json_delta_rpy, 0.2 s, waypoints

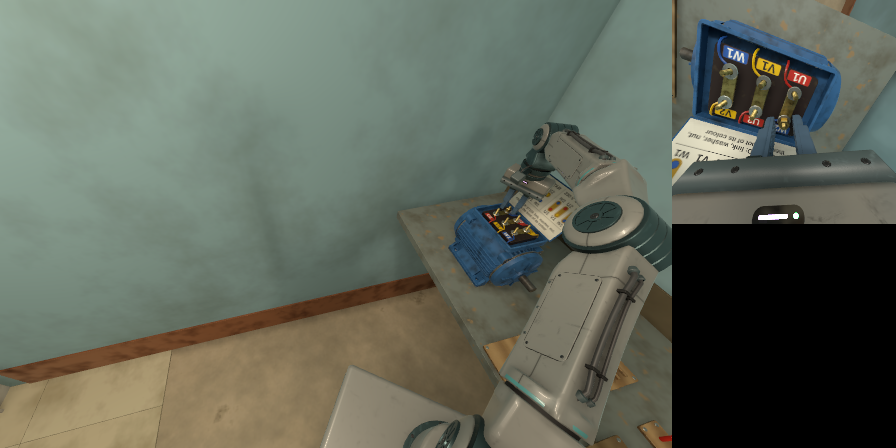R 736 -83 210, 0 0 -100, 49 87 0, 22. Base. Camera -2 181 749, 64 26 -73, 38 -92 0

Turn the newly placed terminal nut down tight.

{"arm": {"position": {"x": 0.1, "y": 0.0, "z": -0.1}, "rotation": {"roll": 0.0, "pitch": 0.0, "yaw": 21.5}, "grip": 0.00}}
